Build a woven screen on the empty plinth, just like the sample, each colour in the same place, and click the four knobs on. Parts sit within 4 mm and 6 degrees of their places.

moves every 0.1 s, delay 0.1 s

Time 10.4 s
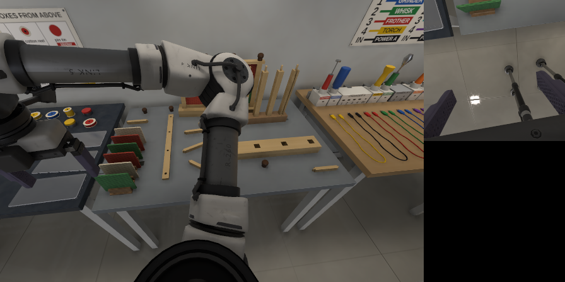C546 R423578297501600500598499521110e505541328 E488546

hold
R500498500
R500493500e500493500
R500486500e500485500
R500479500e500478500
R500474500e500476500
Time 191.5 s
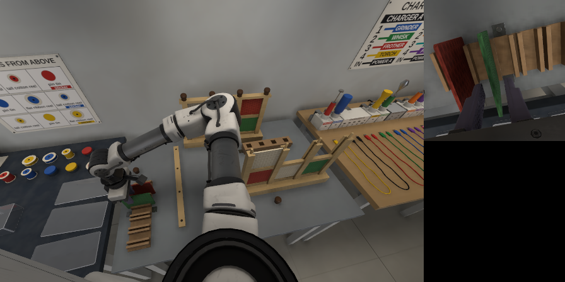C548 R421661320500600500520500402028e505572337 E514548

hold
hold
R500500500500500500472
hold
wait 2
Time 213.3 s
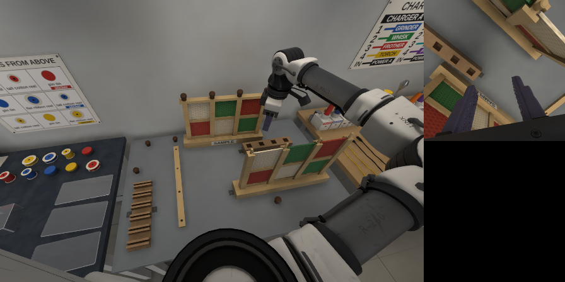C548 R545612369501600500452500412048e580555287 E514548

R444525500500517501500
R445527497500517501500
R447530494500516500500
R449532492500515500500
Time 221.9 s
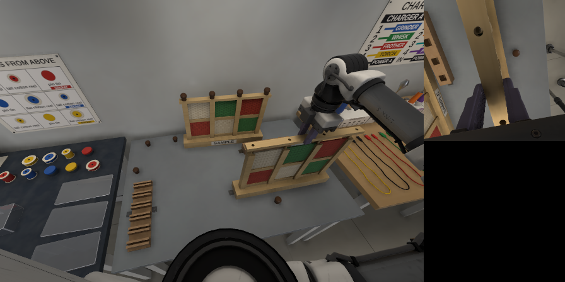C548 R575606346500600499519499402025e591561258 E514548

R500509501
R500511500
R500513500
R500513500
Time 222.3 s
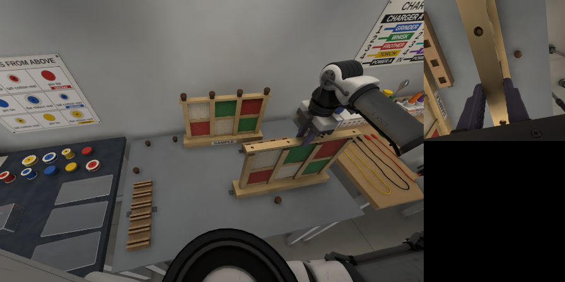C548 R575611346500600500519500402025e591564258 E514548

R500508500
R500503500
hold
hold
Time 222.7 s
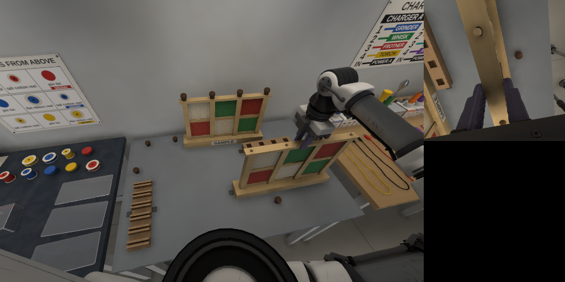C548 R575613346500600500519500402025e592565258 E514548

R500501500500500500525
hold
hold
hold
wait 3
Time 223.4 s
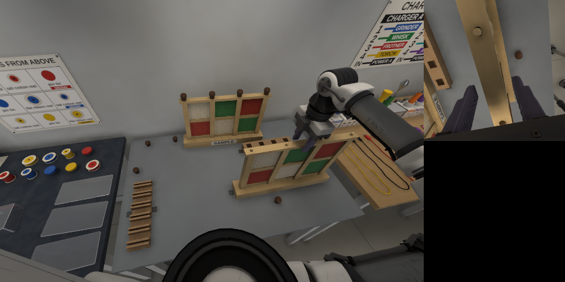C548 R575614346500600500519500402050e592565258 E514548

hold
R500494500
R500484500
R497474501
R492470502500499499500
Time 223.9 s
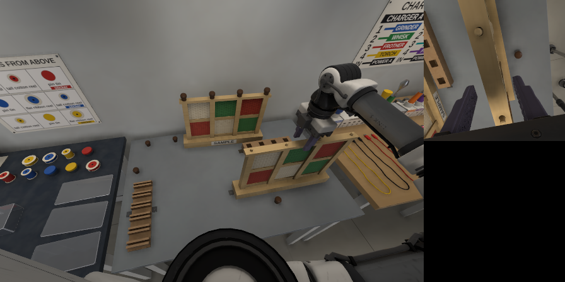C548 R574608347500600500519500402050e591562258 E514548

R480476504500497499500
R466488508500496498500
R453500511501495498500
R446505513501494497500
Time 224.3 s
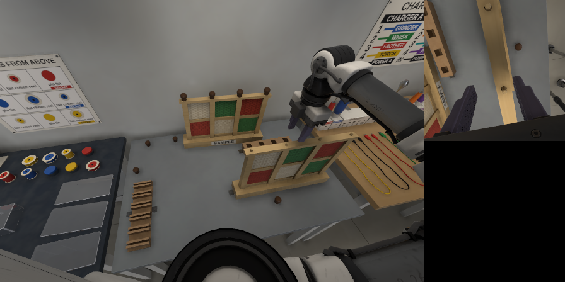C548 R562602349503600500524500403050e589557264 E514548

R443506513501493497500
R442506513501493497500
R441507514501493498500
R442507515501493498500
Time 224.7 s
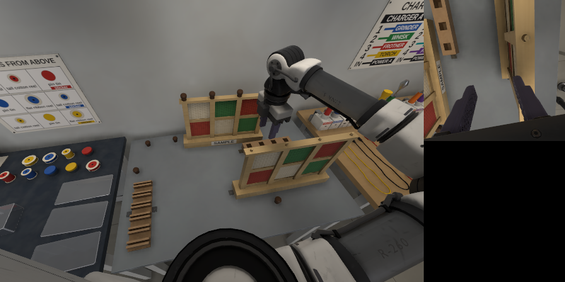C548 R540605355507600502533500406050e585555277 E514548

R443507517501493497500
R443506519502494497500
R444506521502494498500
R445506523502494498500
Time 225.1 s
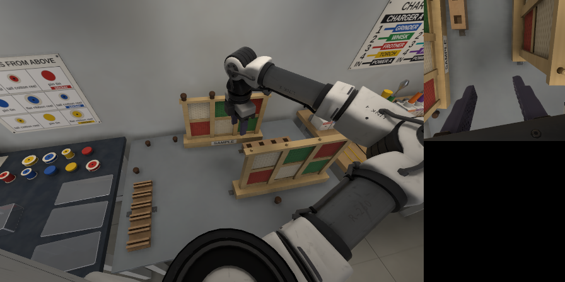C548 R517607362511599505541500409050e575553295 E514548

R446507526501493497500
R447507528501494497500
R448506530502494498500
R449506532502494498500
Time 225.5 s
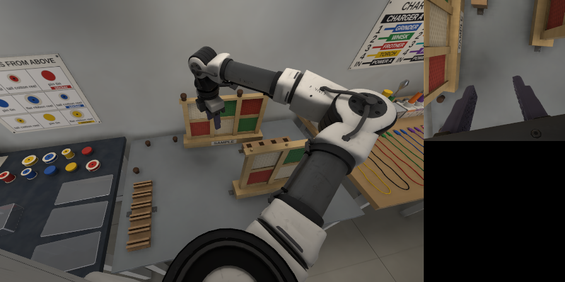C548 R496610373514599507549499413050e559553313 E514548

R451506534502494498500
R452506536502494498500
R453506536502494498500
R453506537502494498500
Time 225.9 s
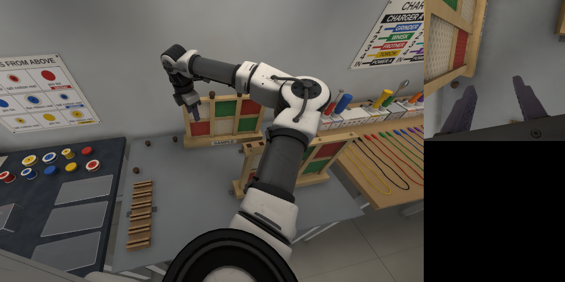C548 R476612387516598510556500417050e539555326 E514548

R453508537502494498500
R454511537502495498500
R457518534502495498500
R461525531502495498500
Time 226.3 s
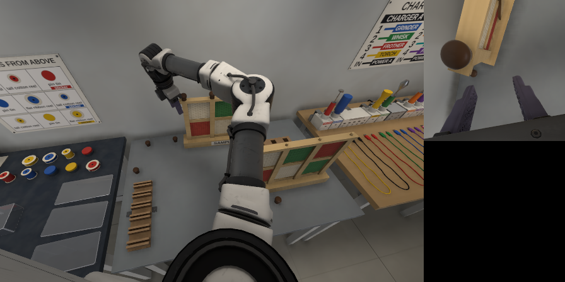C548 R458616401518597513562499421050e516559334 E514548

R467534527502496498500
R474541522502497499500
R483547515502498499500
R490550509501498500500
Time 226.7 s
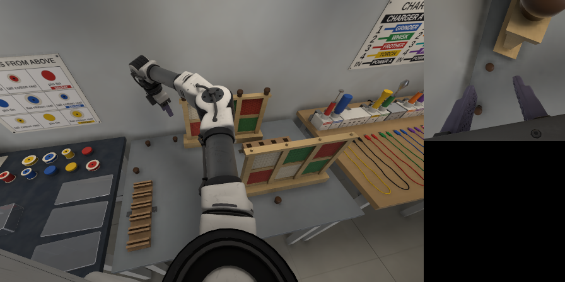C548 R446631410520597516565499424050e499569337 E514548

R495551506
R499551503
R500550501501500500500
R501549500
